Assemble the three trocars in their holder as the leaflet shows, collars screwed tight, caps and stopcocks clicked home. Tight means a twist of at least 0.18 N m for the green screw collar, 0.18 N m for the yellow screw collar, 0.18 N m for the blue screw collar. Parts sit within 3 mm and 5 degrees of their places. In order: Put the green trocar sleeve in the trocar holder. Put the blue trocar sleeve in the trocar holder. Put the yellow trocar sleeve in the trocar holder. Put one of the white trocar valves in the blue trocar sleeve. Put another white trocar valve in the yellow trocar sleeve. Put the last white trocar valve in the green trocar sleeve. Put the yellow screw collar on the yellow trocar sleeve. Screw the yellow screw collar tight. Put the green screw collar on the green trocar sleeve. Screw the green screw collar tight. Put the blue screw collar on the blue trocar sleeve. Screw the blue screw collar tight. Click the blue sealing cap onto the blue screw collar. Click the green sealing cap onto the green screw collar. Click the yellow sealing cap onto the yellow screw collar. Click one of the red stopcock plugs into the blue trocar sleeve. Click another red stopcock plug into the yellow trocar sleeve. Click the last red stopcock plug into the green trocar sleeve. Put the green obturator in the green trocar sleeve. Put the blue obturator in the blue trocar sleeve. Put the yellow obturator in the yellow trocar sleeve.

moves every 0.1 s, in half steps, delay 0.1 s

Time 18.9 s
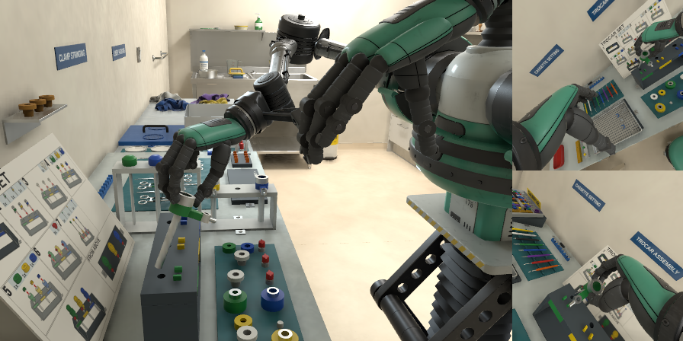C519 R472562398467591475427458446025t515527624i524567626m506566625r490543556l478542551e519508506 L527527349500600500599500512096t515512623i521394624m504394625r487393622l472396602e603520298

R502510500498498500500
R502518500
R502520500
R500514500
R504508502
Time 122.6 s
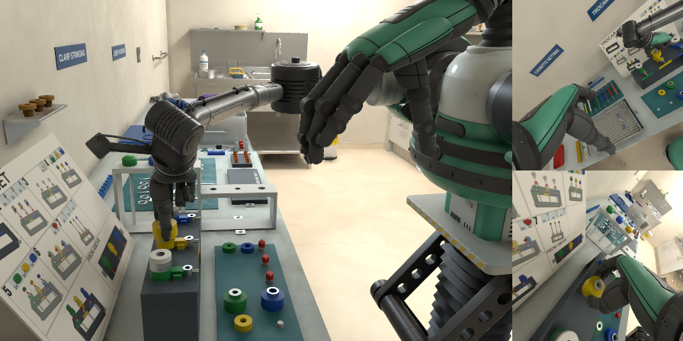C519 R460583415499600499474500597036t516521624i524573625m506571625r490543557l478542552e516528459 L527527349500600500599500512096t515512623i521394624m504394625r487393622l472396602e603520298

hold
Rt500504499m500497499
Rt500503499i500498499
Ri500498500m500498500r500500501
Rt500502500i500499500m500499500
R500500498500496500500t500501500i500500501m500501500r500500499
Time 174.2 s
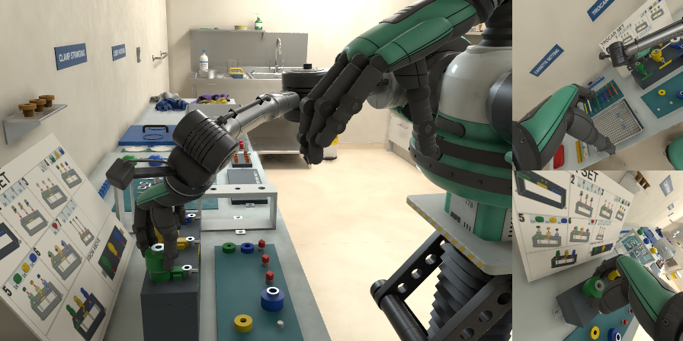C519 R463583391499600499434500575038t515520625i523572626m506572626r490541561l479540556e521530447 L527527349500600500599500512096t515512623i521394624m504394625r487393622l472396602e603520298

Rr500500502l500500501
Rt501501500m500499500r500500501
R500500498500498500500t501500500i500499500r500500499
R500500500500492500500t500499500i500501500m500501500l500500499
R500500500500478500500t500498500i500502500m500501500r500500499
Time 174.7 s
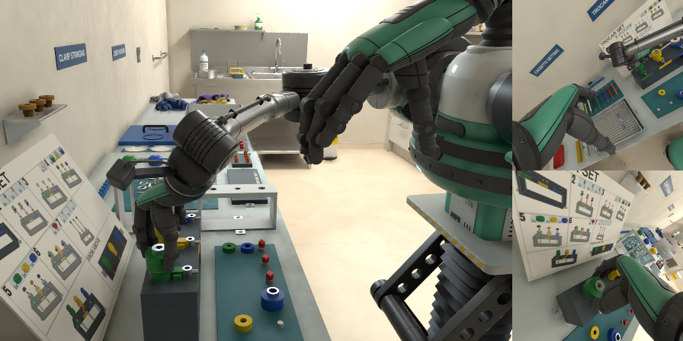C519 R463583391499600500433500574038t515520625i524572626m506573626r490540563l478540557e521530447 L527527349500600500599500512096t515512623i521394624m504394625r487393622l472396602e603520298

R500500500500458500500t500497500i500503500m500502500
R500500502500430500500t500497500i500503500m500503500
R500498502500406500500t500495500i500505500m500506500r500500501l501500501e465488605
R502498502500396500500t500497500r500500502l500500502
R502500502500394498500m500502500
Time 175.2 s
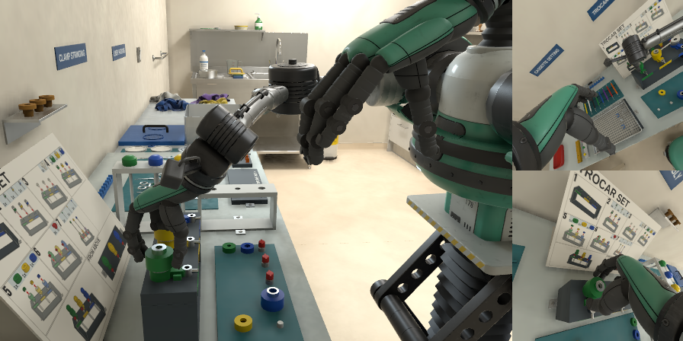C519 R463583391499600500404499528048t515515625i524577626m506578626r490540563l479540557e515529463 L527527349500600500599500512096t515512623i521394624m504394625r487393622l472396602e603520298

R502500502500392498500r500500502l500500502e491500596
R500498502500392500500m500499499r500500502
R500498502498394500500t500501500m500500499
R498500502498398500500e501508544
R498500502498404500500
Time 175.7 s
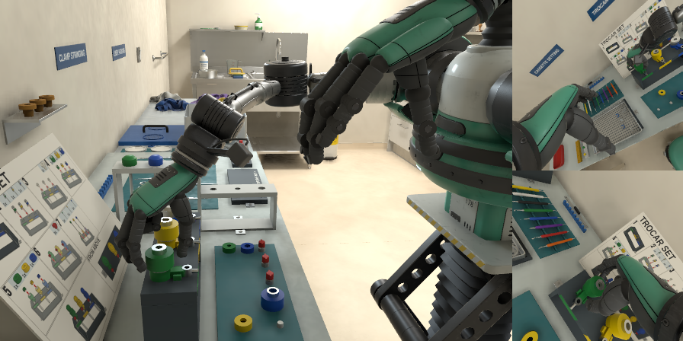C519 R464583391500600500421500439050t515514625i524579626m506579625r490540565l478540559e513530485 L527527349500600500599500512096t515512623i521394624m504394625r487393622l472396602e604520298

R496498500498408500500
R498498500498410498500
R498498500500408500500
R500500500500422500500
R500500498498456500500
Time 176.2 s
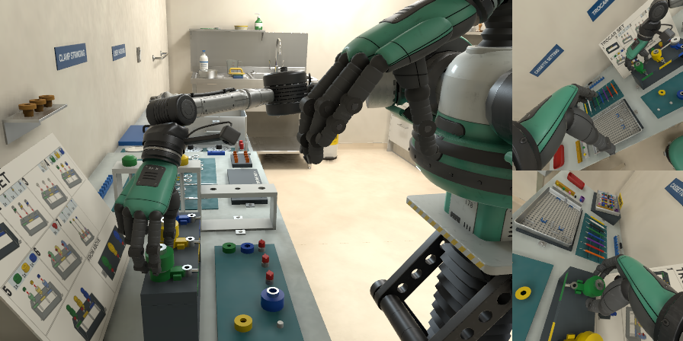C519 R463583391500600500489500401049t515515625i524579626m506579625r490540566l478540559e513535484 L527527349500600500599500512096t515512623i521394624m504394625r487393622l472396602e603520298

R500500500
hold
hold
hold
hold
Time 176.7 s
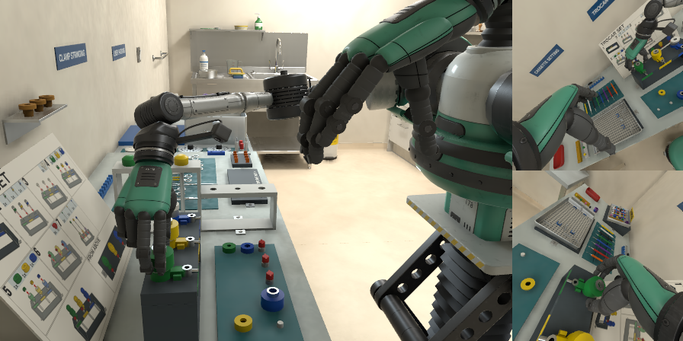C519 R463583391500600499500499400049t515515625i524579626m506579625r490540566l478540559e513537479 L527527349500600500599500512096t515512623i521394624m504394625r487393622l472396602e603520298

R498498502
hold
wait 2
Rt500505500i500495500m500495500
Rt500510500i500489500m500490500
Rt501512498i500494499m500495499
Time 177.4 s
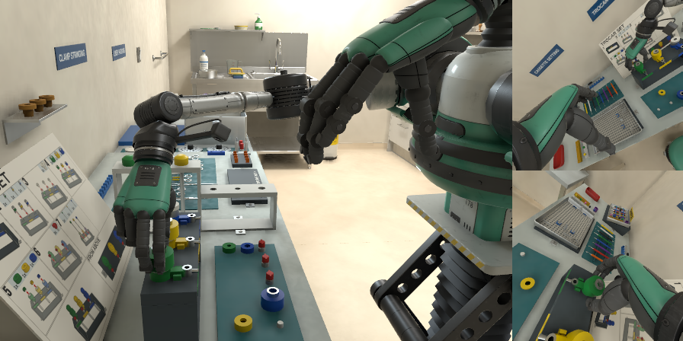C519 R463583391500600499500499400044t515517625i524576626m506576625r490540566l478540559e513536479 L527527349500600500599500512096t515512623i521394624m504394625r487393622l472396602e603520298

Rt503529492i499486497m500487496r500500498l501500498
Rt505545480i498478493m499480492r500500497
Rt506548475i497472490m499476489l501500497
R500498500500516500500t506547476i496471490m499475489r500500497e498488514
R500498500502550500500t505540482i496474492m500478492r500500497l501500498
